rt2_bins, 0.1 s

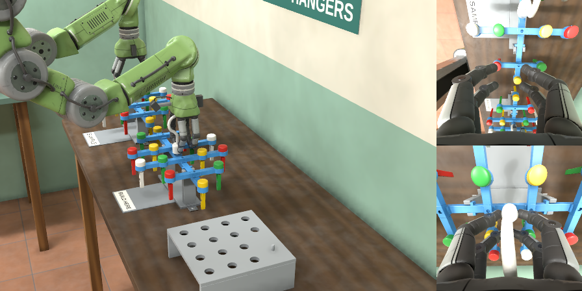R 514 -19 959, -1 0 -100, -2 100 0, 22, tips 18 -18 146, 18 20 146, -18 6 142, -18 -6 142. L 461 314 1034, 0 0 -100, 100 1 0, 40, tips 18 28 147, 18 -28 147, -18 -28 147, -18 28 147. Base. Camera 76 -1335 1584, 34 84 -41, 93 -38 0

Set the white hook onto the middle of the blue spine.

0 127 125 128 128 127 88 241 128 128 128 128 128 128 128 128 128 128 128 128 128 128 128 128 128 128 175 128 128 128 128 128 128 128 128 128 128 128 128 128 128 128
